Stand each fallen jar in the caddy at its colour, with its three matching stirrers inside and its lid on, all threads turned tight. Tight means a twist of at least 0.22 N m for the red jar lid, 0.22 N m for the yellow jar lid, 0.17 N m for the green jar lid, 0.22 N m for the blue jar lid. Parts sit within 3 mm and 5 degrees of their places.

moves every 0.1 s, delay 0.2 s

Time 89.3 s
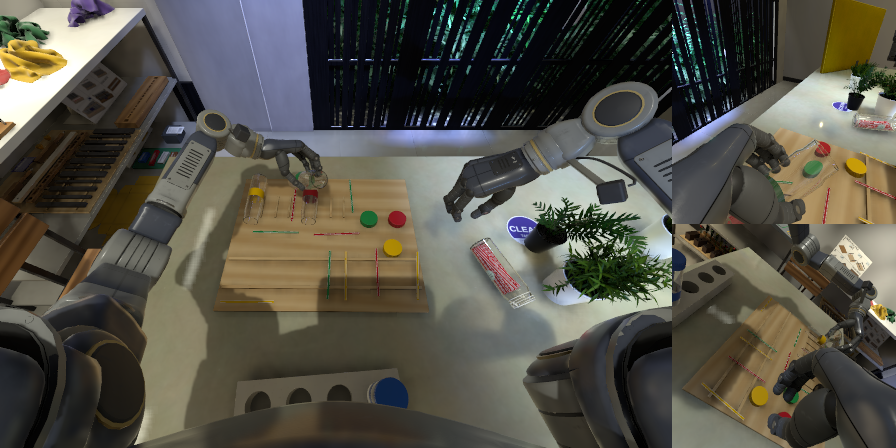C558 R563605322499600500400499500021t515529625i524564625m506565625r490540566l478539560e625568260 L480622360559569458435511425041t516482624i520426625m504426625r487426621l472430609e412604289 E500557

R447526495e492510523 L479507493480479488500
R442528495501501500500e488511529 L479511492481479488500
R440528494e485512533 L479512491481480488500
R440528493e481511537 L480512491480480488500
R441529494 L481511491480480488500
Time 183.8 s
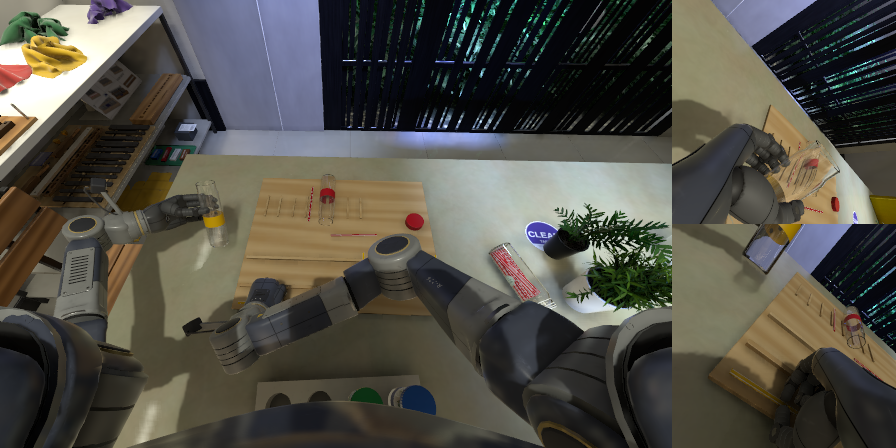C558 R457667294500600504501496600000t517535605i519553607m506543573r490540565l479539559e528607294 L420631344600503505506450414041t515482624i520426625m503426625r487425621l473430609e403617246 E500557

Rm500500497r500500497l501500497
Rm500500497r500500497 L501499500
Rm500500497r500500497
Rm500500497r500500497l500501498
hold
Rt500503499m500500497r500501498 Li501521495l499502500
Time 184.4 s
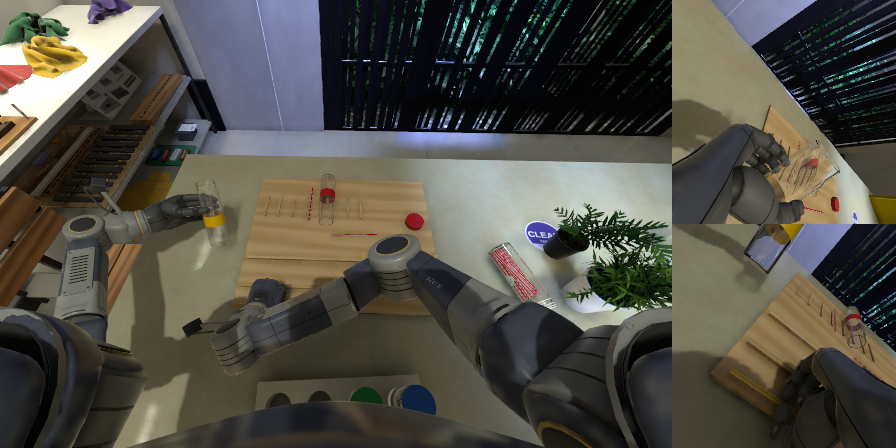C557 R457667294500600504501496600000t518536605i519554607m507543568r490540560l479540554e528607294 L420631344600502505506450414041t515482624i520426625m503426625r487425621l473430609e403617246 E500557

Rm500501498l500501499
hold
hold
R501494499t501505498i501496498m500501499r499501499l500500499 Lt500462487i499520495l500500499
R501489499i501495498l500501499
R501486500t501506498m500500498r500501499
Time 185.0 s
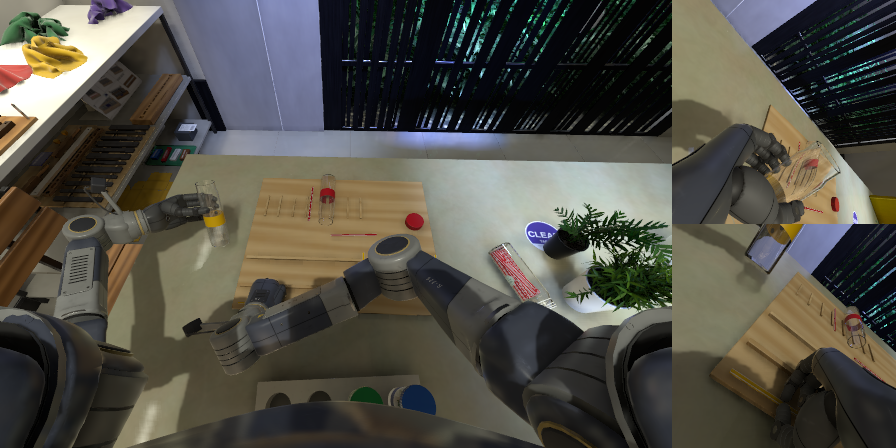C557 R457667294500600504501496600000t517536605i519554607m507544565r490541558l479541553e528607294 L420631344600503505506450414041t515482624i522426625m504426625r487425621l472430609e403617246 E500557

R501486499m500500499r500501499 Ll500503500
R501486499i501494497r500501499l500500499
R501487499
R501492499
hold
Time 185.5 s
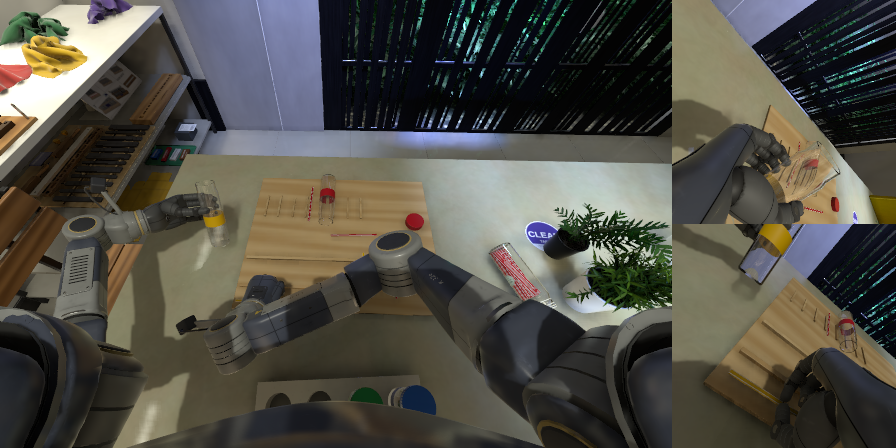C558 R457660294500600504501496600000t518536606i519553607m507545563r490542557l478542551e528605296 L420631344600503505506450414041t514482624i522426625m504426625r487425621l472430609e403617246 E500557

Lt502462487l501501500
hold
R500495500
R499476503501498499500e496488508
R498458508503494497500e493478514
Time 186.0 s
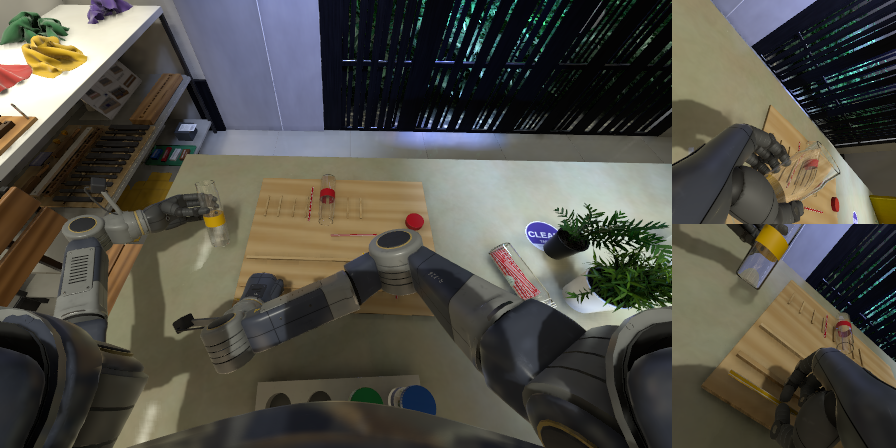C558 R457658294500600504501496600000t518536606i519553607m507545563r490542556l478542551e528605296 L420631344600502505506450414041t514482624i522426625m504426626r487425621l473430609e403617246 E500557

R493455520507487493500e492471518
R489461531510481489500e493467519
R487466537511478487500e496466518
R487470539512476487500e500466517
R488472538512476487500e503468515
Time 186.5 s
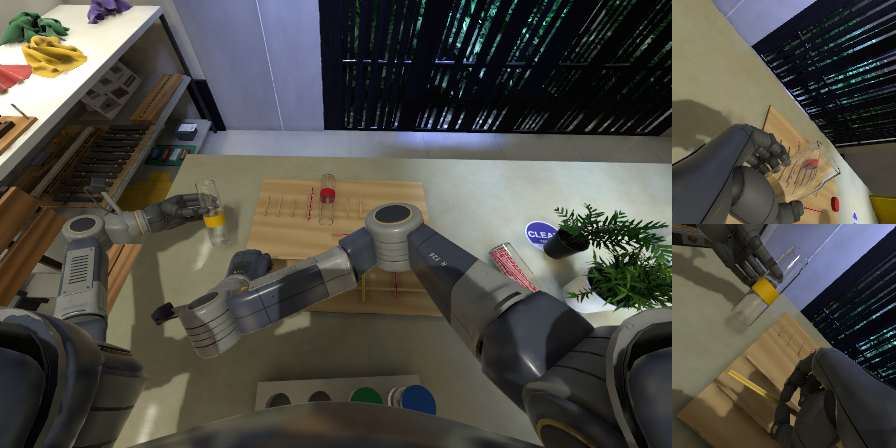C558 R453638305510598517477485596000t518536606i519553607m507545563r490542556l478542551e524589305 L420631344600502505506450414041t514482624i522426625m504426626r487425621l473430609e403617246 E500557

R488472538512477487500e506470513
R488472538512476487500e508471512
R488472538512476487500e510471511
R489473537512476487500e513473510
R489473538512476487500e512475508 Lt503462487
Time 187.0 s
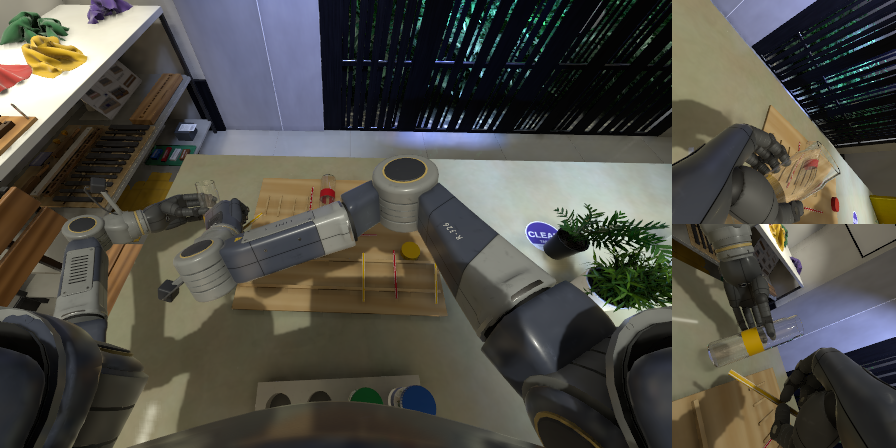C558 R445622328520586546433478571000t518536606i519553607m507545563r490542556l478542551e528572312 L420631344600502505506450414041t514482624i522426625m504426626r487425621l473430609e403617246 E500557

R489473538512476488500e513475507
R490473538512476488500e514475506
R490473538512476487500t501507496r500501499e513477505
R488474538511476487500e508478502 Le499498501
R480479533510479489500e495482498
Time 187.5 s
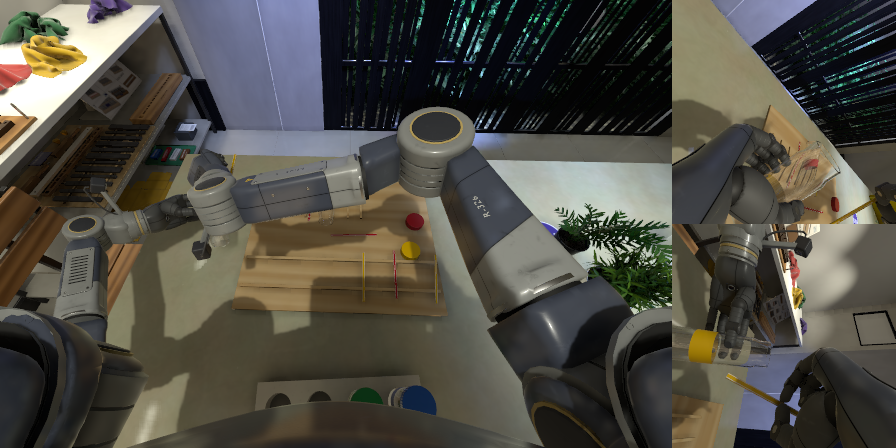C558 R438607350513568572405487529000t518536607i519552607m507545563r490542556l478542551e534557316 L420631344600502505506450414041t515482624i522426625m504426626r487425621l473430609e403617246 E500557

R471486524509482491500
R465495510505489495500
R466504499502495499500
R479506495
hold
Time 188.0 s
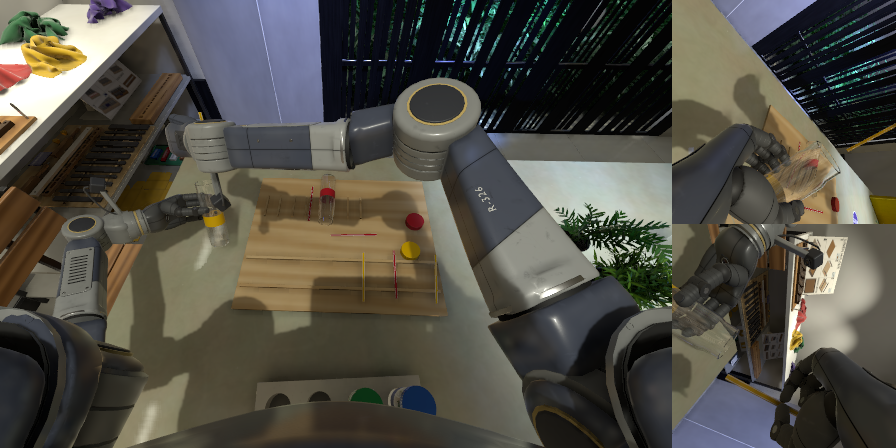C558 R425598364500555583400501499000t518536607i519552607m507545563r490543556l478542551e527552313 L420631344600503505506450414041t515482624i522426625m504426626r487425621l473430609e403617246 E500557

hold
Ri501496498
hold
hold
R500500497
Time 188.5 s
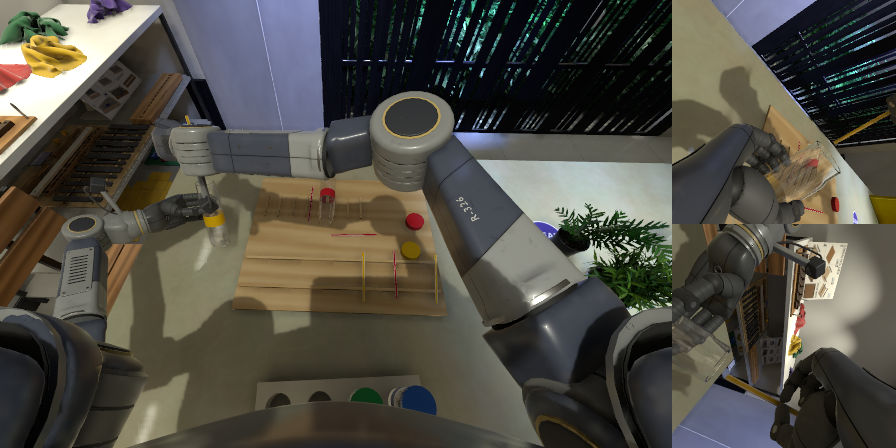C558 R419600363498555584400501497000t518536607i519552607m507545563r490543556l478542551e522555311 L420631344600503505506450414041t515482624i522426625m504426626r487425621l473430609e403617246 E500557

hold
hold
hold
R501513488 Lt504462487i498521494l501502500
R501526479e497510500
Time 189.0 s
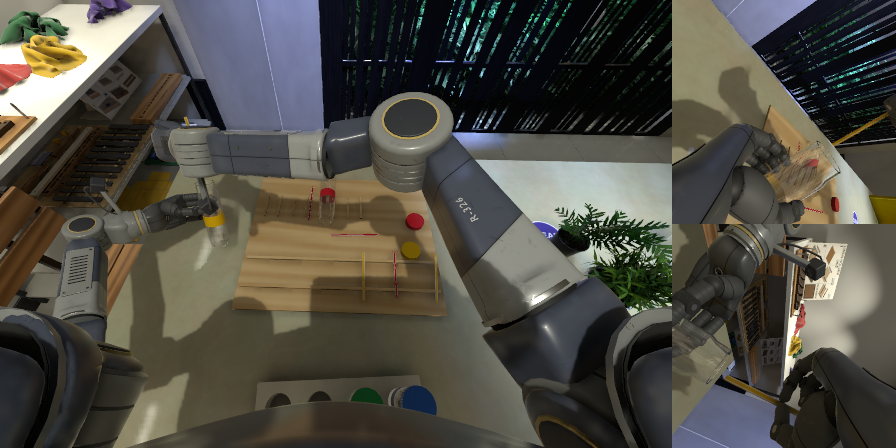C558 R419600363498555583400501497000t518536607i520552607m507545563r490543556l478542551e522555311 L420631344600503505506450414041t515482624i522426625m504426626r487425621l473430609e403617246 E500557

R501528479
R501523485
R502513492
R502503497
hold
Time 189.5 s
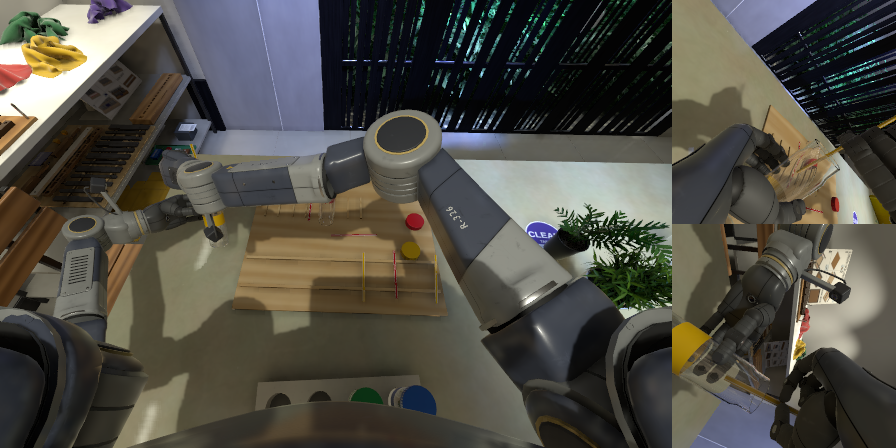C558 R419613355498555583400501497000t518536607i520552607m507545563r490543556l478542551e522560311 L420631344600502505506450414041t517482624i520426625m503426625r487426621l473431609e403617246 E500557

Lt501462487
Rt500508495i500496499
hold
R502499500
R502498500
Rt501506497i501494496
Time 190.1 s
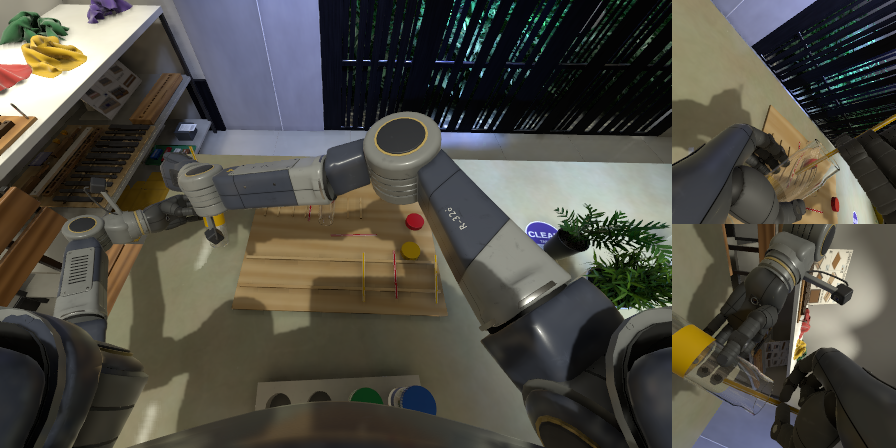C558 R420613355498555583400501497000t517537606i519553609m507545563r490543556l478542551e522561311 L420631344600502505506450414041t517482624i520426625m503426625r487426621l473431609e403617246 E500557

Lt500462487
Rt501502502i501493495
hold
Rt501500503i501494497
Rt501494509i499505508m499497510r500500501 Lt500462487m501512496l499500500
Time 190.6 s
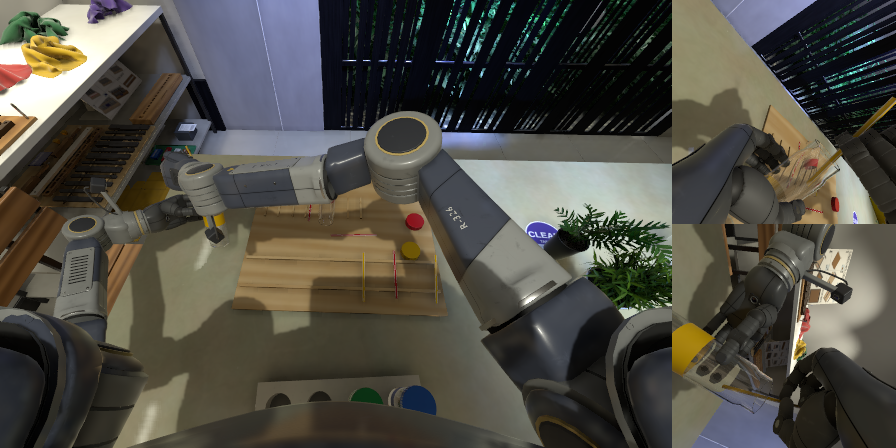C558 R420612355498555583400501497000t518542602i519554610m507545563r490543556l478542551e522561311 L420631344600502505506450414041t516482624i520426625m503426625r487426621l473431609e403617246 E500557

Rt498474521i498526517m498506540r500498502l500499501
Rt496456521i500544515m499539559r500499503l501499504
Rt496454511i504542506m500556551r500499505l501498506
Rt500472501i506527498m501555524r500499504l501498507
Rt501485497i505512497r500497505
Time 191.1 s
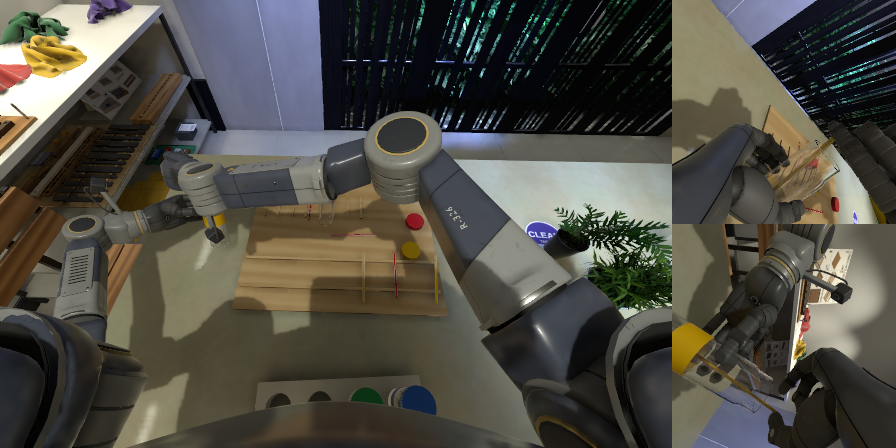C558 R420612355498555583400501497048t515510626i518587628m504560614r490542558l478541553e522561311 L420631344600502505506450414041t515482624i520426625m503426625r487426621l472431609e403617246 E500557

Rm501514498r500498504
Rm500506499
Rl500500501
R501495502t500508501i500488501m500491500r500501502
R501487506t500511501i500485501m500488500
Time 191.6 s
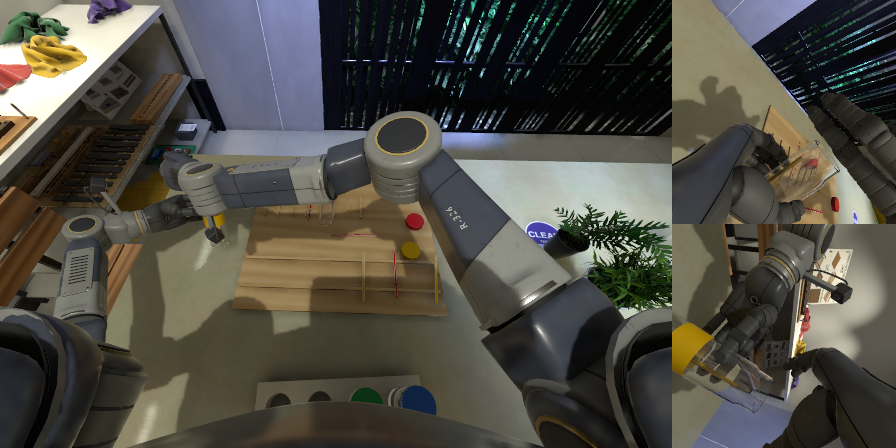C558 R420612355498555583400501497096t515488623i524606624m506606625r490539565l479539559e522561311 L420631344600502505506450414041t515482624i520426625m503426625r487426621l472431609e403617246 E500557

R514482509t499515501i500486501m500488500
R535482508t499513500i500489500m500488500e533485512 Le499499502
R552488503498500500500t500512500i500488500m500488500e549485515
R561495497494501500500t500513500i500489500m500488500e556487512 Le502501501
R561504487489501500500t500513500i500489500m500488500e556491507 L510499500
